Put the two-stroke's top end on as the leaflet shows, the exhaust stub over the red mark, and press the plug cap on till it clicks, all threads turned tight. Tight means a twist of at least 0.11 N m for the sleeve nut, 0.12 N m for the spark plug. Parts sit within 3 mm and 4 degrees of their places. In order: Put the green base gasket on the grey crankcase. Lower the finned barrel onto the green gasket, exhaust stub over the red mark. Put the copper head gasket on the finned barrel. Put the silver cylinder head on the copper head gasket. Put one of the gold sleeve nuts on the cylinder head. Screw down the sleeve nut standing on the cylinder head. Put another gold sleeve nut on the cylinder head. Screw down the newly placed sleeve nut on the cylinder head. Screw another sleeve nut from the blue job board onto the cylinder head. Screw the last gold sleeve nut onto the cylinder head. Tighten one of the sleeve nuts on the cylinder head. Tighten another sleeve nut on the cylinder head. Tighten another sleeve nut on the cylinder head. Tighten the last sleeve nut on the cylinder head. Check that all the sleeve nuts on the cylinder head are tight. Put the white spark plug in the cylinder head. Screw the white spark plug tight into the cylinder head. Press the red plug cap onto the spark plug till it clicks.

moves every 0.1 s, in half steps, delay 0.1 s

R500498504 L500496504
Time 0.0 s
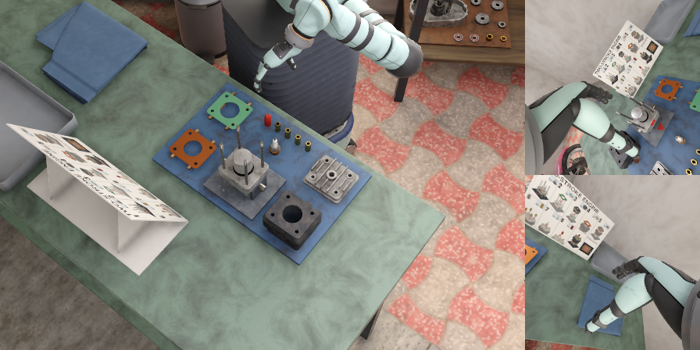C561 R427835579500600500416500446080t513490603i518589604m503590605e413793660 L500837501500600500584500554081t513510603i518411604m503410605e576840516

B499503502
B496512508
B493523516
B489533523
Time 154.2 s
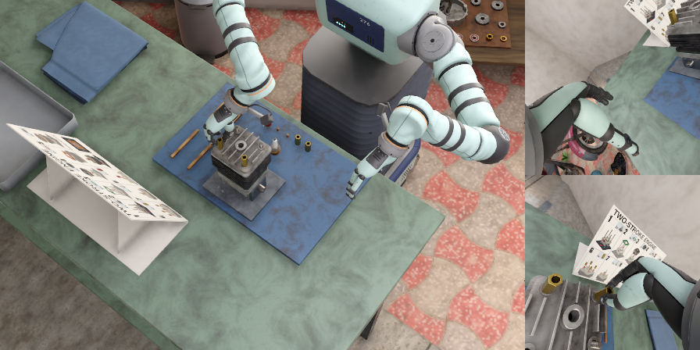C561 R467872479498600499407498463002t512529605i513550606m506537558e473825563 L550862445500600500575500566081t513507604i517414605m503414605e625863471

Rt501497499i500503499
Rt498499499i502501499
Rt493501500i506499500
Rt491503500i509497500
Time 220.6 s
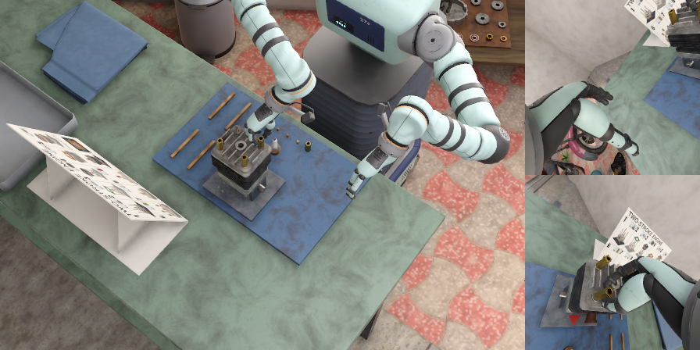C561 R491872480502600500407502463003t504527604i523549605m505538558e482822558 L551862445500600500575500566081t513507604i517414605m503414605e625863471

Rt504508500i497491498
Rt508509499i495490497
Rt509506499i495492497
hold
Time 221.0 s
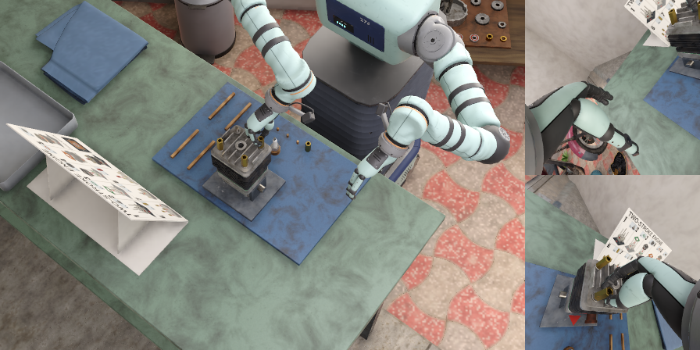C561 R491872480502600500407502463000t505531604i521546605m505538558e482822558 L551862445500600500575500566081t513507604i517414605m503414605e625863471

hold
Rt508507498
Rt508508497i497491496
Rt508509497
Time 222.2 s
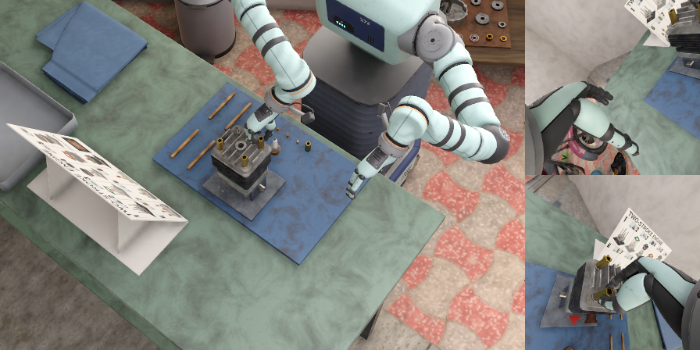C561 R491872480502600500407502463007t513525604i513551605m505538558e482822558 L551862445500600500575500566081t513507604i517414605m503414605e625863471

Rt491503500i509497500
Rt491505500i509495500
Rt496506500i505494499
Rt502507499i499492498
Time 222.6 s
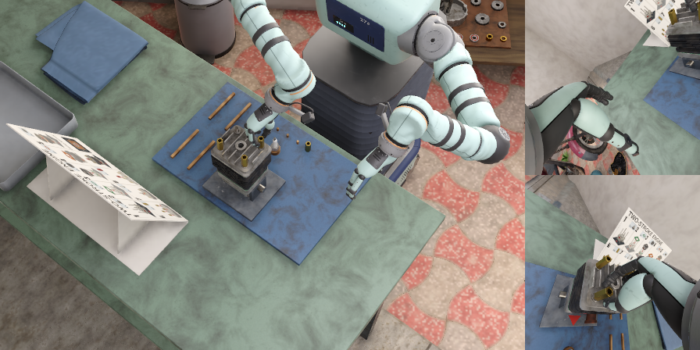C561 R491872480502600500407502463001t504529604i523547605m505538558e482822558 L550862445500600500575500566081t513507604i517414605m503414605e625863471

Rt507509499i495490497
Rt508509499i495490497
Rt508506500i495492498
Rt509506499
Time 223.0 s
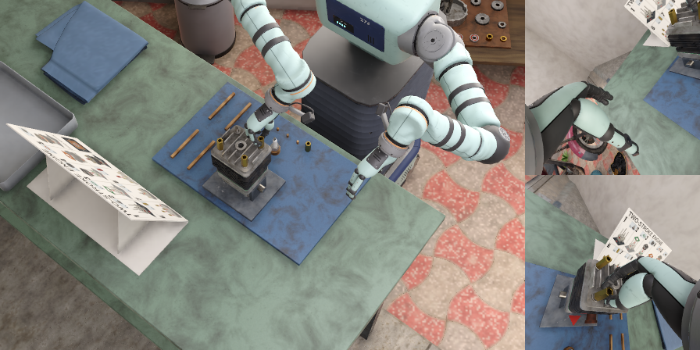C561 R491872480502600500407502463000t505530604i521546605m505538558e482822558 L551862445500600500575500566081t513507604i517414605m503414605e625863471

Ri496492496
Rt508508497i497491496
Ri497491496
Rt507510497i497490496
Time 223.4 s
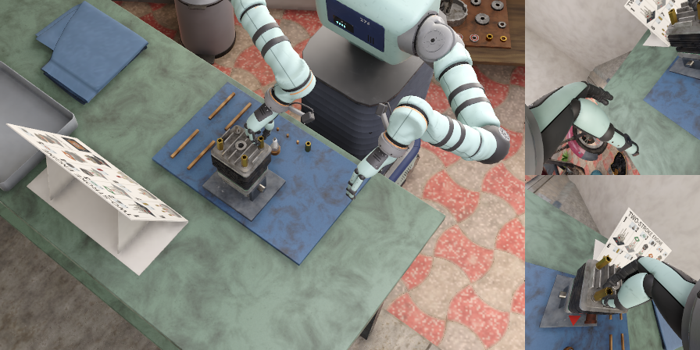C561 R491872480502600500407502463002t509528605i517548606m505538558e482822558 L550862445500600500575500566081t513507604i517414605m503414605e625863471

Rt507511497
Rt506511496
hold
Rt501499499i499500499
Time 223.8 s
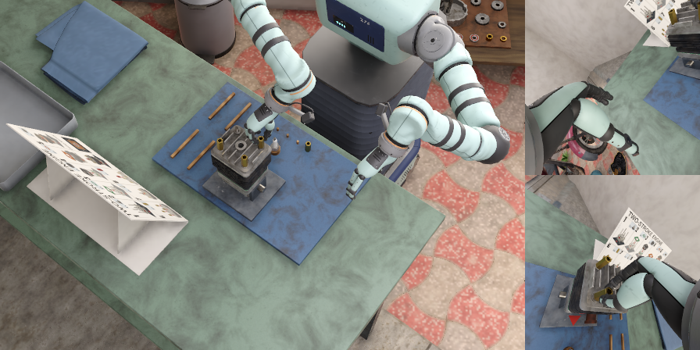C561 R491872480502600500407502463003t513527605i514549606m505538558e482822558 L550862445500600500575500566081t513507604i517414605m503414605e625863471

Rt501497499i499503499
Rt499497499i500503499
Rt496499500i504501500
Rt492502500i508498500
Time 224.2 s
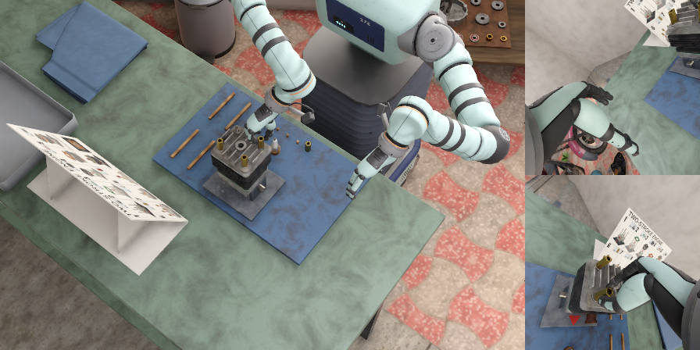C561 R491872480502600500407502463007t513524604i514551605m505538558e482822558 L551862445500600500575500566081t513507604i517414605m503414605e625863471

Rt490504500i509495500
Rt493506500i506494499
Rt499507500i500493499
Rt505509499i496491498
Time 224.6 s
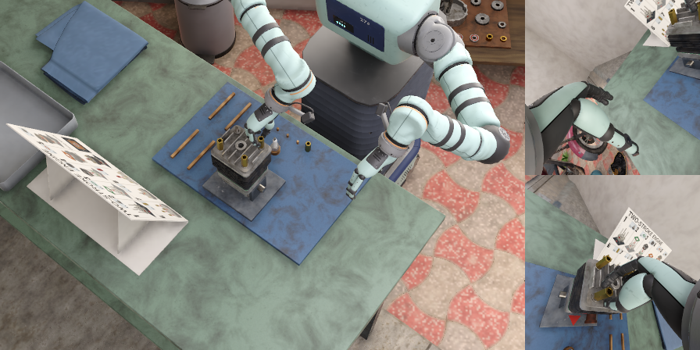C561 R491872480502600500407502463001t503529604i523547605m505538558e482822558 L550862445500600500575500566081t513507604i517414605m503414605e625863471

Rt508509498i495490497
Rt509506499i496492497
hold
R500498504t509506499
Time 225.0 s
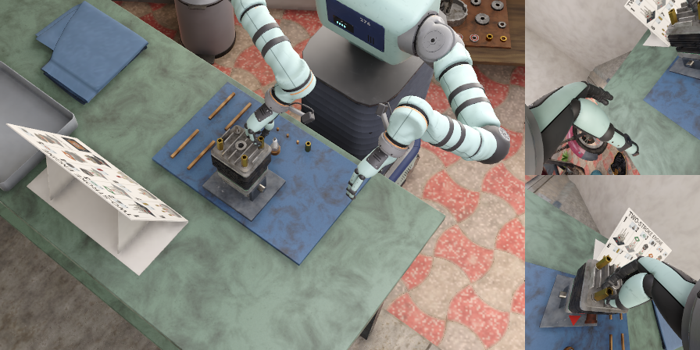C561 R491872480502600500407502463000t506530604i520546606m505538558e482822558 L550862445500600500575500566081t513507604i517414605m503414605e625863471

Rt508507498i496492496
Rt508508497i496491496
Rt508509497
Rt508510497i498490496
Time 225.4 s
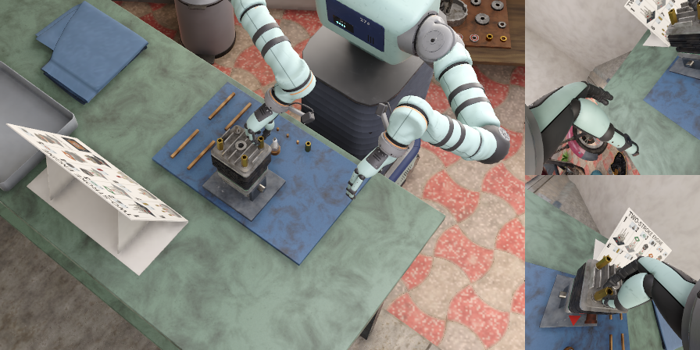C561 R491872480502600500407502463002t509528604i517548606m505538558e482822558 L550862445500600500575500566081t513507604i517414605m503414605e625863471

hold
Ri499489496
Rt503500499i499499499
Rt502497499i499502499
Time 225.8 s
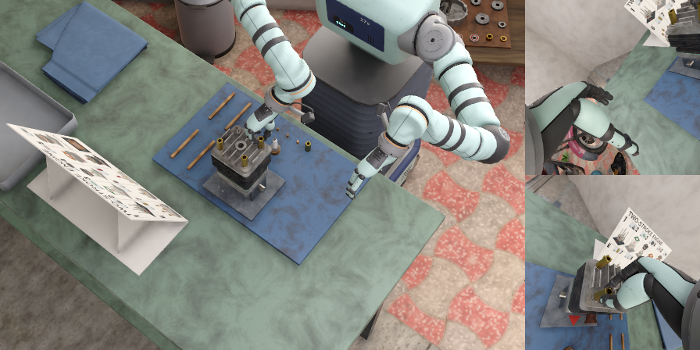C561 R491872480502600500407502463004t512527605i514549606m505538558e482822558 L550862445500600500575500566081t513507604i517414605m503414605e625863471

Rt501497499i499502499
Rt498498499i502501499
Rt493500500i506499500
Rt490503500i509497500
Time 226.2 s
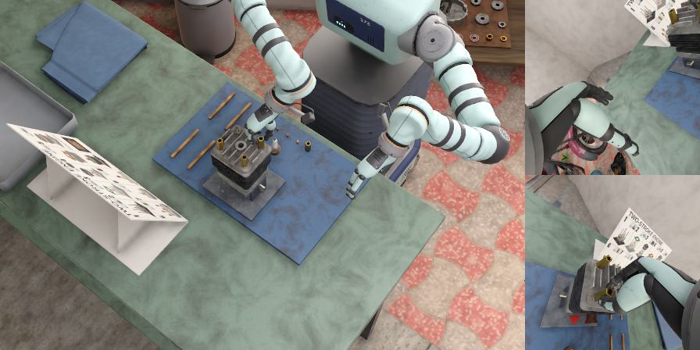C561 R491872480502600500407502463007t512524604i515551605m505538558e482822558 L551862445500600500575500566081t513507604i517414605m503414605e625863471

Rt491505500i508495500
Rt497507500i503494499
Rt504508499i498492498
Rt508510499i495490497
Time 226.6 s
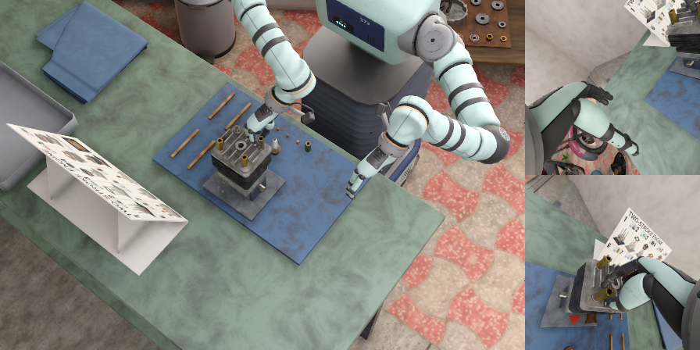C561 R491872480502600500407502463000t504530604i523546604m505538558e482822558 L551862445500600500575500566081t513507604i517414605m503414605e625863471

Rt509506499i495492498
hold
Rt508506499
Rt508508498i497491496
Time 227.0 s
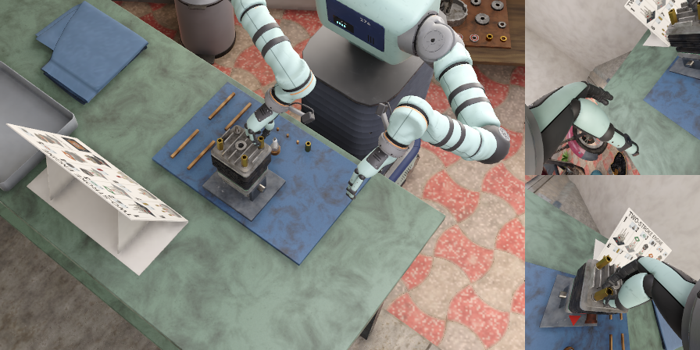C561 R491872480502600500407502463001t507529604i520547606m505538558e482822558 L551862445500600500575500566081t513507604i517414605m503414605e625863471

Ri497491496
Rt508509497
Ri497490496
hold
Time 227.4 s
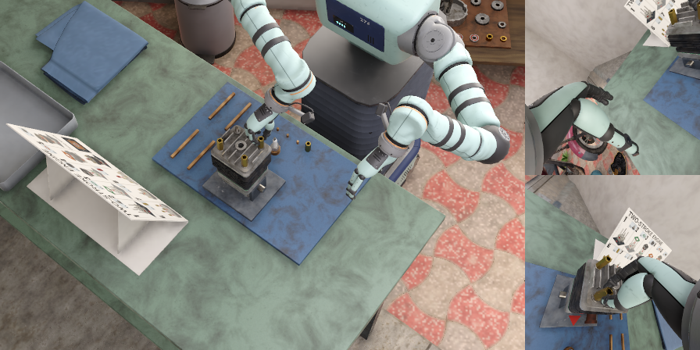C561 R491872480502600500407502463002t510528605i517548606m505538558e482822558 L550862445500600500575500566081t513507604i517414605m503414605e625863471

Rt506511496
Rt502501499i500498499
Rt501499499i500501499
Rt501497499i500503499
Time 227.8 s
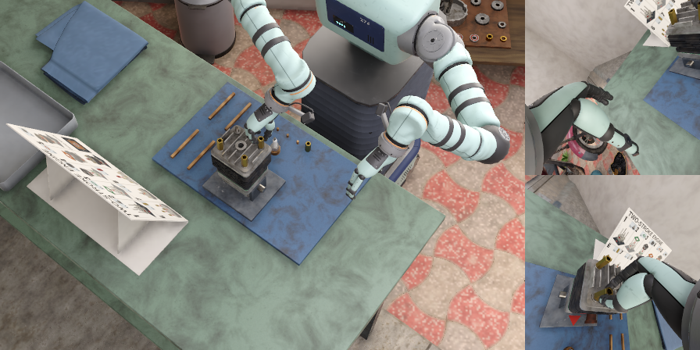C561 R491872480502600500407502463005t513526605i513549606m505538558e482822558 L550862445500600500575500566081t513507604i517414605m503414605e625863471

Rt499498499i501502499
Rt495499500i505500500
Rt491502500i508497500
Rt491505500i509495500
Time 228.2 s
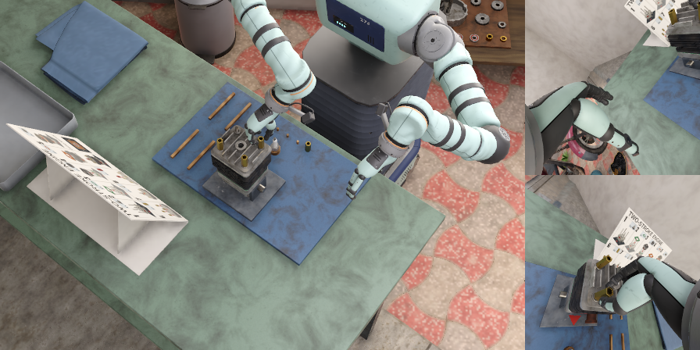C561 R491872480502600500407502463008t510524604i516552605m505538558e482822558 L551862445500600500575500566081t513507604i517414605m503414605e625863471

Rt494506500i505494499
Rt501507500i500493499
Rt506509499i496491498
Rt508509498i494490497
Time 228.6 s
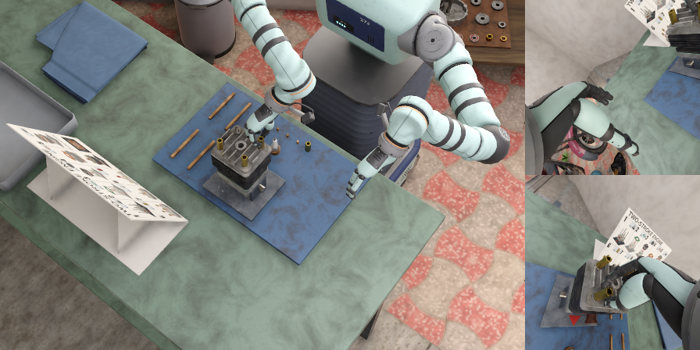C561 R491872480502600500407502463000t504531604i522545605m505538558e482822558 L551862445500600500575500566081t513507604i517414605m503414605e625863471

Rt508506499i495492497
Rt508506499i496492497
Rt508507498
Rt508508497i497492496
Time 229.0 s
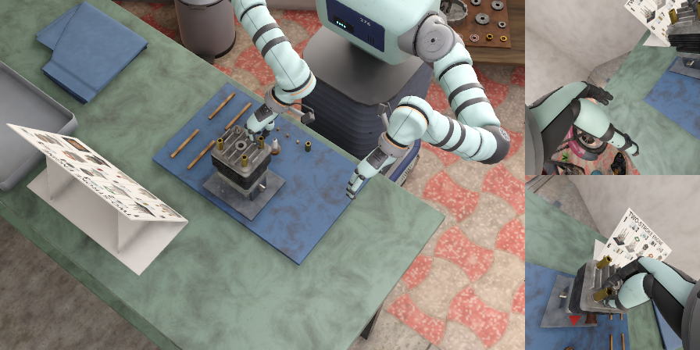C561 R491872480502600500407502463001t506529605i519547606m505538558e482822558 L551862445500600500575500566081t513507604i517414605m503414605e625863471

Rt508509497i497491496
hold
Rt507510497i498490496
hold
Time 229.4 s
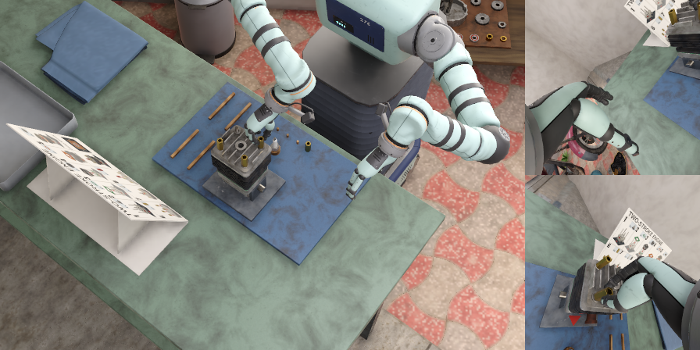C561 R491872480502600500407502463003t511528605i515549606m505538558e482822558 L550862445500600500575500566081t513507604i517414605m503414605e625863471

Rt505511496i500489496
Rt501500499i500499499
Rt501497499i500502499
Rt500497499i500502499
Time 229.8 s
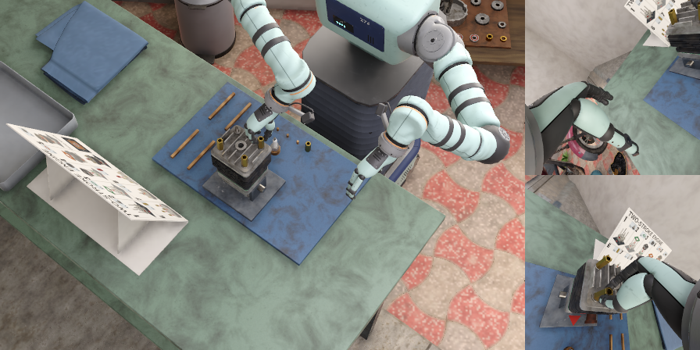C561 R491872480502600500407502463006t513526604i513550605m505538558e482822558 L550862445500600500575500566081t513507604i517414605m503414605e625863471

Rt497499500i503501500
Rt492501500i507499500
Rt490504500i509496500
Rt493506500i507494499
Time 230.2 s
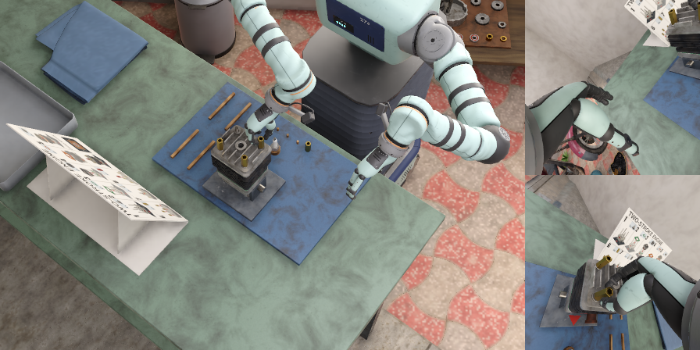C561 R491872480502600500407502463007t508525604i518551605m505538558e482822558 L551862445500600500575500566081t513507604i517414605m503414605e625863471

R500498504t498506500i502493499
Rt504508499i497492498
Rt508509498i495490497
Rt509506499i496492497
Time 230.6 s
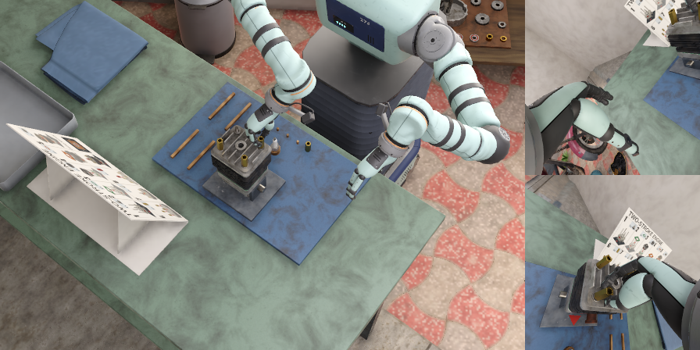C561 R491872480502600500407502463000t505531604i522546605m505538558e482822558 L551862445500600500575500566081t513507604i517414605m503414605e625863471

Ri496492497
Rt508506499
Rt508507498
Ri497491496
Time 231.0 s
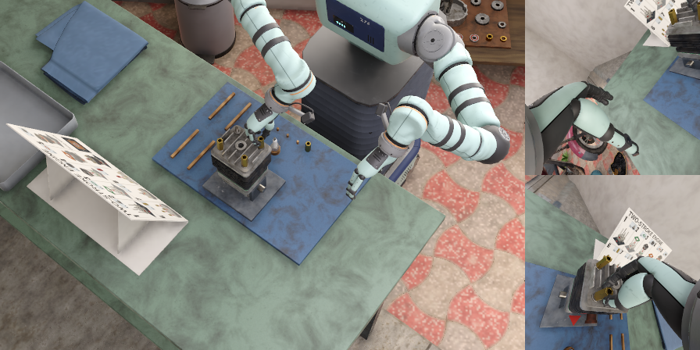C561 R491872480502600500407502463001t507529604i520547606m505538558e482822558 L550862445500600500575500566081t513507604i517414605m503414605e625863471

Rt508509497i496491496
Ri496490496
Rt507510497
hold
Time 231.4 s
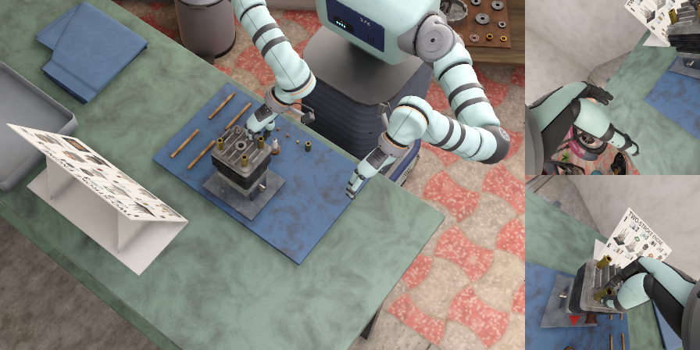C561 R491872480502600500407502463003t511528605i514549606m505538558e482822558 L550862445500600500575500566081t513507604i517414605m503414605e625863471

Rt502501499i500498499
Rt501498499i500501499
Rt501497499i500502499
Rt498498499i501501499
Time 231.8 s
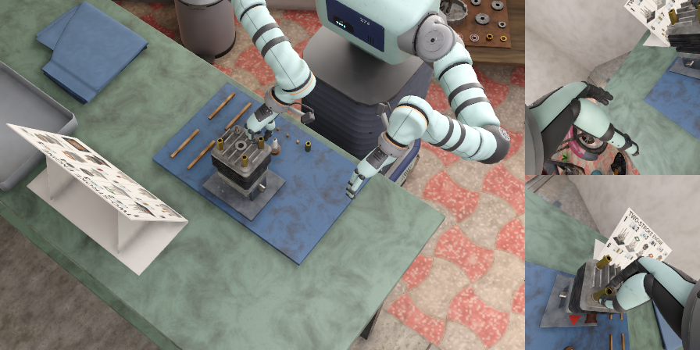C561 R491872480502600500407502463006t514525604i513551605m505538558e482822558 L550862445500600500575500566081t513507604i517414605m503414605e625863471

Rt494500500i506500500
Rt491503500i509497500
Rt491505500i509495500
Rt495506500i504494499
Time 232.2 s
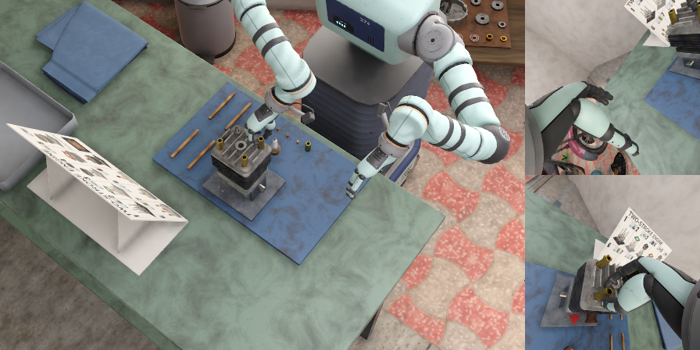C561 R491872480502600500407502463004t505527604i522550605m505538558e482822558 L551862445500600500575500566081t513507604i517414605m503414605e625863471

Rt501507499i498492498
Rt507509499i495490497
Rt508509499i495490497
Rt509506500i496492498
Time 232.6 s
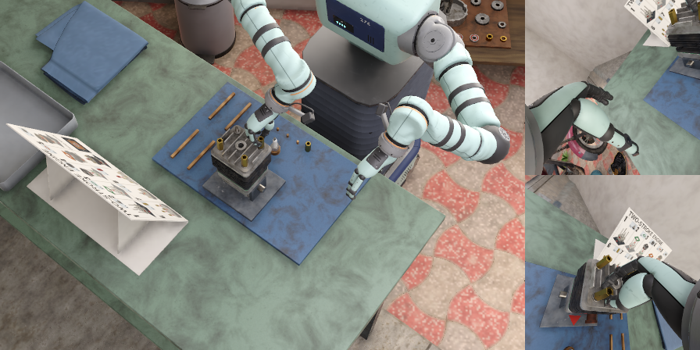C561 R491872480502600500407502463000t505531604i521545605m505538558e482822558 L551862445500600500575500566081t513507604i517414605m503414605e625863471

Rt508506499i496492497
Rt508506498
Rt508507497
Rt508508497i497491496
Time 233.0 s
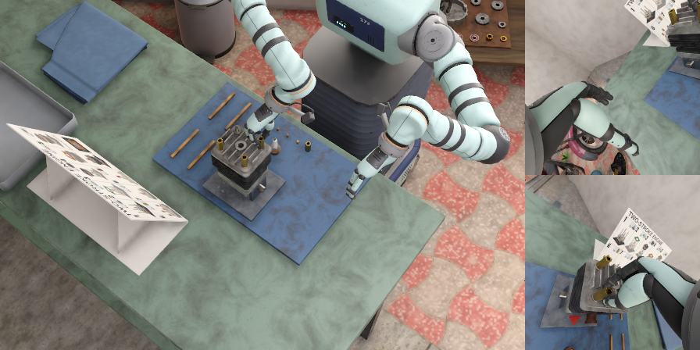C561 R491872480502600500407502463001t507529604i519547606m505538558e482822558 L550862445500600500575500566081t513507604i517414605m503414605e625863471

Rt508509497i497490496
hold
Rt506511497
hold
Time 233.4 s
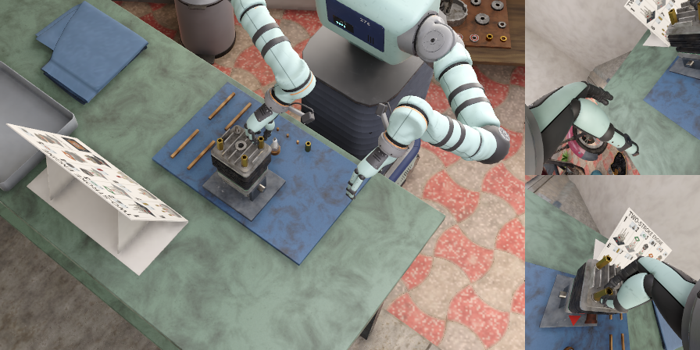C561 R491872480502600500407502463003t511527605i515549606m505538558e482822558 L550862445500600500575500566081t513507604i517414605m503414605e625863471

Rt502499499i499500499
Rt502497499i499503499
Rt500497499
Rt496499500i503500499
